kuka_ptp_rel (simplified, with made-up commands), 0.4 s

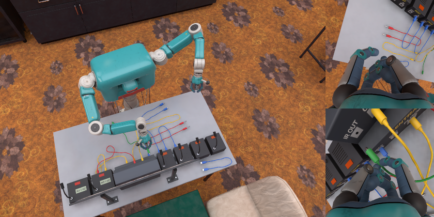R joints 69 24 -65 90 -140 90 80, 547 -57 117, 52 -6 -85, -85 8 -53, 0, tips 0 18 96, 8 0 122, 0 -16 68, -7 0 121. L joints 81 118 -72 129 -71 63 6, 361 415 293, 38 -17 -91, 82 -38 42, 0, tips 0 -18 95, 12 0 123, 0 16 67, -12 0 123. Torso joints 500. Base. Camera 1033 -185 1659, -42 21 -88, 42 91 1

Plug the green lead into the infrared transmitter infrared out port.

R: PTP_REL {A1 -0.13, A2 0.07, A3 0.12, A4 0.11, A5 -0.29, A6 -0.29, A7 0.27}
